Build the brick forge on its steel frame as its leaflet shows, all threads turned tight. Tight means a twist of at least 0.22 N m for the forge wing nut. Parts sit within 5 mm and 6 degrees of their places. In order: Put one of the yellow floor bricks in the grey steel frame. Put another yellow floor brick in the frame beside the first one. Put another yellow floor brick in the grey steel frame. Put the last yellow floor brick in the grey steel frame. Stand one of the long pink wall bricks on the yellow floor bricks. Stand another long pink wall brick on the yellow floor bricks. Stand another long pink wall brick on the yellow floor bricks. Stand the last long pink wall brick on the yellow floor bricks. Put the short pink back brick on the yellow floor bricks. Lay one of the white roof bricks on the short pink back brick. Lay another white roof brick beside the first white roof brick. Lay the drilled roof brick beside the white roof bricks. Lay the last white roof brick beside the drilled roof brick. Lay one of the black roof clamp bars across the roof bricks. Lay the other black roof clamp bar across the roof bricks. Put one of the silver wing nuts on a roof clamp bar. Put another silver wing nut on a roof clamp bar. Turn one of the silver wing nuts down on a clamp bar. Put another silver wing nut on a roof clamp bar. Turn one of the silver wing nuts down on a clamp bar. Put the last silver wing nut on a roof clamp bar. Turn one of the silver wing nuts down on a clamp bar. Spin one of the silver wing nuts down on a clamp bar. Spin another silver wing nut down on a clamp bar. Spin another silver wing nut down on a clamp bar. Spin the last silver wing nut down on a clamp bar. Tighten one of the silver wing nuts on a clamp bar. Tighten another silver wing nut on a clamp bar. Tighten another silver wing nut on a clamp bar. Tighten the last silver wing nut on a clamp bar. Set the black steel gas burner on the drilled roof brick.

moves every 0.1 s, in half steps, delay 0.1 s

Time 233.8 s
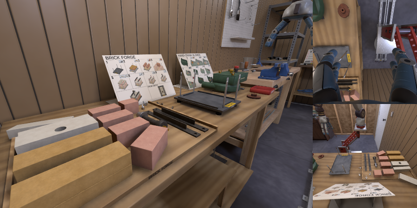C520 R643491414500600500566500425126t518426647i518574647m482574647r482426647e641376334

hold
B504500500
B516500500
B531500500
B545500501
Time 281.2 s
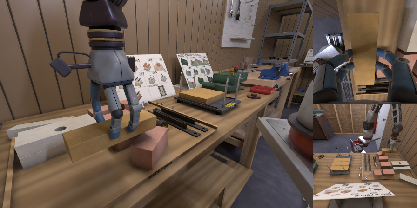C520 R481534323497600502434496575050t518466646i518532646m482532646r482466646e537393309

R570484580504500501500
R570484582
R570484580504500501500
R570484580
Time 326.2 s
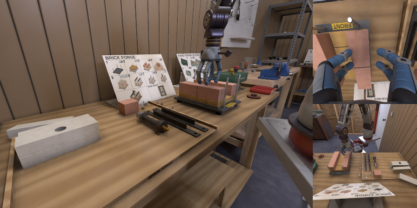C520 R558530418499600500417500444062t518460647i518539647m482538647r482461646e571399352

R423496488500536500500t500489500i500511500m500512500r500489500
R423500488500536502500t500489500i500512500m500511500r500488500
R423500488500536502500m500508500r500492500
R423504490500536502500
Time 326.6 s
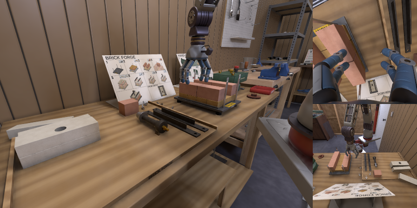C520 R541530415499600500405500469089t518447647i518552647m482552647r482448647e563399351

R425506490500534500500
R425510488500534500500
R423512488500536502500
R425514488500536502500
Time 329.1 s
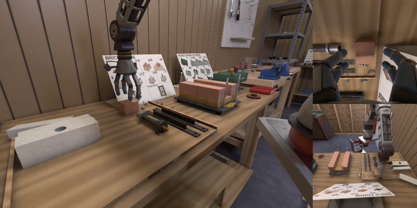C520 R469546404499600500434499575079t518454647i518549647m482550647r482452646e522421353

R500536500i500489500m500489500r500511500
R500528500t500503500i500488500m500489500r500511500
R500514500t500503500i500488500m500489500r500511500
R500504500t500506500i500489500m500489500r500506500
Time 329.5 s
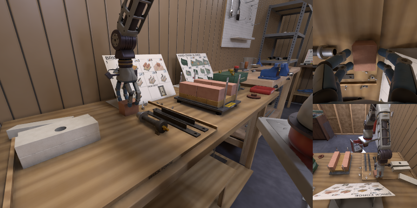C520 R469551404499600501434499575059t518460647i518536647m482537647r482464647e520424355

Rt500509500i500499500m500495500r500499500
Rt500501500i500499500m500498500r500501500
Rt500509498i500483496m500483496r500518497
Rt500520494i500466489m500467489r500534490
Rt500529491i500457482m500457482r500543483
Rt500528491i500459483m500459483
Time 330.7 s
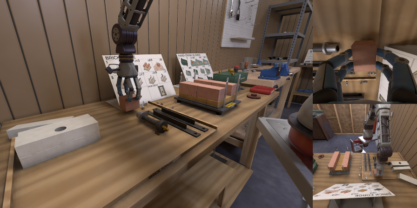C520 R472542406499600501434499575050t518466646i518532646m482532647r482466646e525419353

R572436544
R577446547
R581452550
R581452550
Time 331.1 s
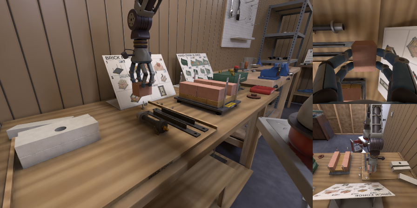C520 R488530416498600501434498575050t518466646i518532646m482532647r482466646e537411354

R581452550498500498500
R581452550
R581452550
R581450550
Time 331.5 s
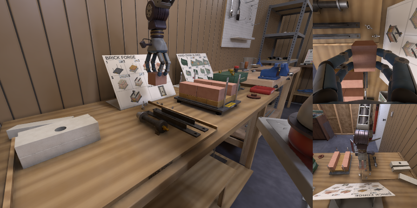C520 R506519427499600500434499575050t518466646i518532646m482532647r482466646e547407356

R581452550
R581452550500502498500
R581458552
R583466552
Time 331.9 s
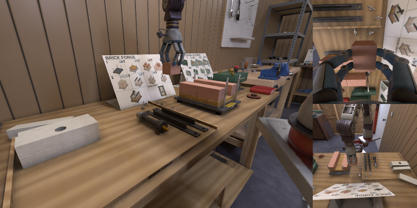C520 R524509438500600500434500575050t518466646i518532646m482532647r482466646e557405358

R587480553
R590492555
R590500555
R585498552
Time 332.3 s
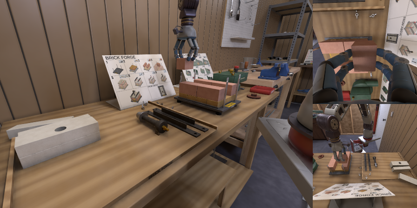C520 R544507450500600500434500575050t518466646i518532646m482532647r482466646e565408364

R568498541
R550498530
R526500516
hold
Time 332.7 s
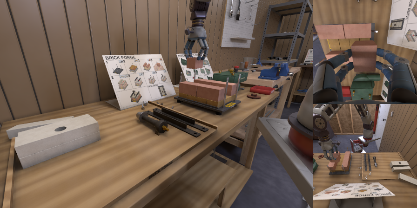C520 R556507457500600500434500575050t518466646i518532646m482532647r482466646e570411368

hold
hold
R500522500
R500550502
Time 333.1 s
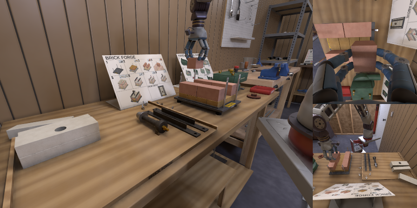C520 R555509457500600500434500575050t518466646i518532646m482532647r482466646e570411369

R500570502
R500574500500500502500
R500564500
R500552500500500500500
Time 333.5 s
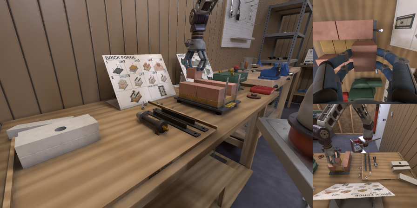C520 R555524457499600500434500576050t518466646i518532646m482532647r482466646e569416374

R500544500
R500544500
R502542500
R500540500
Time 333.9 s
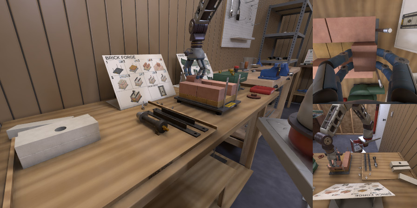C520 R556534457499600500434500575050t518466646i518532646m482532647r482466646e568420377

R500532500
R500524500
hold
R500502498
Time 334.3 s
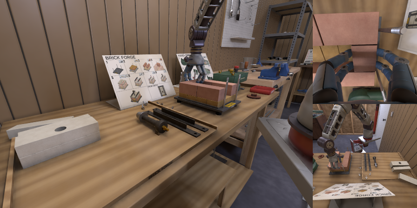C520 R556539457499600500434499575050t518466646i518532646m482532646r482466646e568423379

hold
R500502500
R500504500t500521494i500468489m500468489r500533489
Rt500507499i500489498m500489498r500512498
Rt500499500i500500501m500500501r500500501
R500502500i500501500m500501500r500499500
R500494500
R500470500t500499500i500500499m500500499
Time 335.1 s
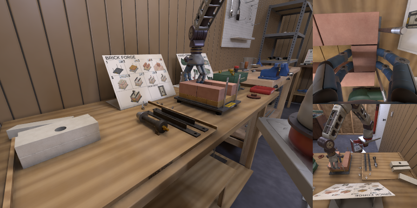C520 R556539457499600500434500575055t518464646i518534647m482534647r482463647e568423379

R498442500t500498500i500502500m500502500r500498500
R492416497t500494500i500507500m500508500r500494500
R482408489t500491500i500511500m500511500r500491500
R454428472500504500500t500489500i500512500m500512500r500489500
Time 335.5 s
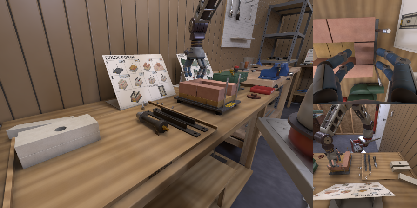C520 R554525457499600500434499575063t518460646i518538646m482539647r482460647e568415373

R424462457498508500500t500489500i500512500m500511500r500489500
R409486449498508500500t500491500i500510500m500510500r500491500
R407496447498508502500t500495500m500506500
R406506444500508502500
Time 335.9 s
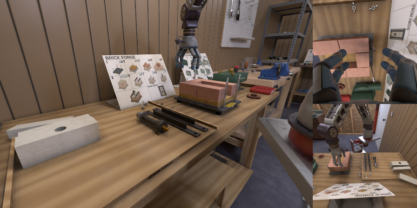C520 R538517447500600500438500579090t518447646i518552647m482552647r482448647e560410365

R407516447500506500500
R407518447498506500500r500499500
R407520447498508502500
R407520447498508502500
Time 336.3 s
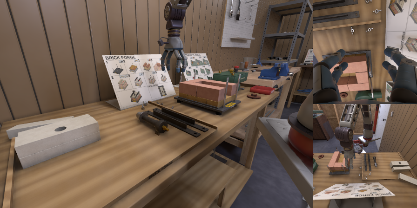C520 R517520435499600499443500582092t518446646i518554646m482553647r482446647e551409360

R407522447498508502500
R407522447500508502500
R407520447500506502500
R407520447498506500500
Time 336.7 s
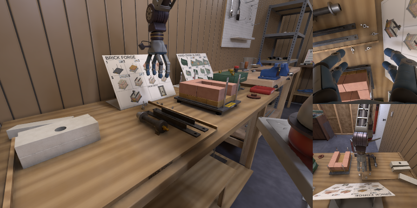C520 R497525424499600499448501585092t518446646i518554646m482553647r482446647e540411357

R407520447498508500500
R407522447500508502500
R409520447500508502500
R407520447498508502500
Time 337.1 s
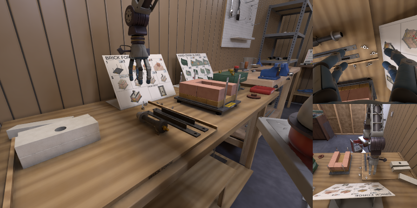C520 R476530412499600498453501588092t518446646i518554646m482553647r482446647e529415353

R407520447498508502500
R407520447500506502500
R407520447500506500500
R407522447498508500500
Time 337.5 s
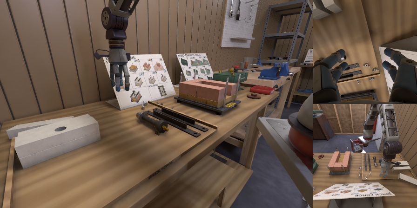C520 R456534400498600497458502591092t518446646i518554646m482553647r482446647e517422349

R407522448498508502500
R407520448500508502500
R407520447500508502500
R407520447498506500500
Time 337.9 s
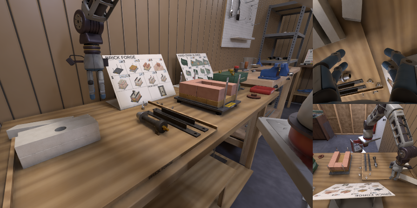C520 R435539388498600496463503593092t518446646i518554646m482553647r482446647e505432344

R407522447498506500500
R407522447500508502500
R407520447500508502500
R407520447498508502500
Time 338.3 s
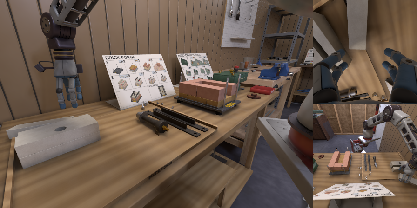C520 R415543376498600496469504595092t518446646i518554646m482553647r482446647e493446339

R411522449498508502500
R427518460
R450514472500504500500
R474506486
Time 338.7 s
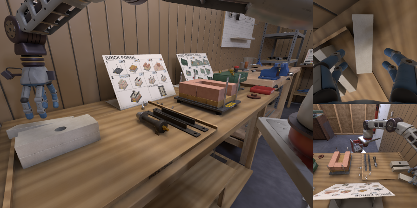C520 R398547366498600495473505596092t518446646i518554646m482553647r482446647e485466335

R490504496
hold
hold
R510518504500500502500t500502500i500498500m500499500r500501500
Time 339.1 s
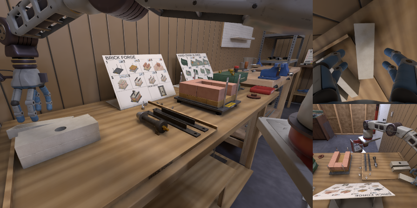C520 R396548365498600495474505596092t518446646i518554646m482553647r482446647e484468335

R515538505498498502500t500506500i500494500m500495500r500505500
R514546502t500509500i500491500m500492500r500508500
R506544501t500511500i500489500m500490500r500510500
R502528500i500489500m500489500r500511500
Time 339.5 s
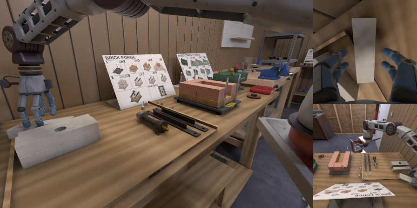C520 R398556366497600494473505596078t518453646i518547646m482548647r482452647e484468336

R502516500t500505500i500489500m500489500r500512500
Rt500504500i500489500m500488500r500512500
Rt500506500i500490500m500489500r500511500
Rt500508500i500500501m500495500r500501500
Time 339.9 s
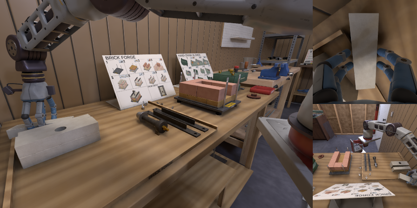C520 R398559366497600494473505596058t518461646i518535647m482535647r482464647e484468336

Ri500501500m500501500
Rt500501500i500497499m500497499r500503499
R498500500t500510498i500480495m500480495r500519496
Rt500521494i500465488m500464488r500534489
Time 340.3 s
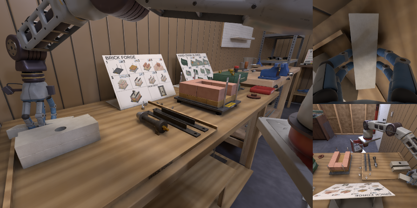C520 R398559366497600494473505596053t518465647i518534646m482534647r482465647e484468336

Rt500529490i500457483m500456482r500543483
Ri500459484m500458483
hold
hold
R500498498
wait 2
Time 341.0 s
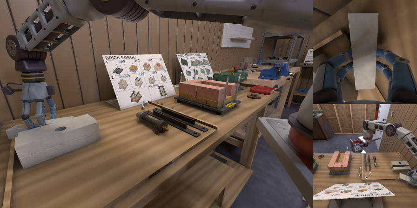C520 R398559365497600494473505596050t518466646i518533646m482532646r482466646e484468336

hold
R500472502
R506444503
R522424512500498502500
